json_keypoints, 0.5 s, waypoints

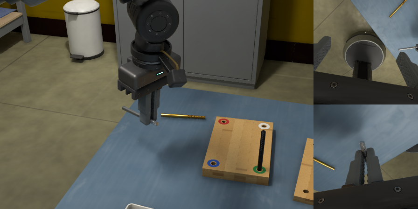R 520 -109 94, -4 11 -99, -91 -41 0, 7. L 564 111 287, 0 0 -100, 0 -100 0, 110. Camera 318 -784 545, 26 81 -52, 94 -33 -3
{"right": {"points": [524.9, -122.1, 213.2, 531.6, -103.7, 94.0, 507.4, -114.8, 93.9]}, "left": {"points": [563.9, 111.2, 406.6, 563.8, 46.3, 286.5, 563.9, 176.3, 286.7]}}

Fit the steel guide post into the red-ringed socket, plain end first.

{"right": {"points": [561.9, -77.3, 234.9, 609.0, -85.3, 124.4, 601.2, -103.7, 124.2]}, "left": {"points": [563.8, 111.6, 406.6, 563.7, 46.7, 286.6, 563.8, 176.7, 286.6]}}
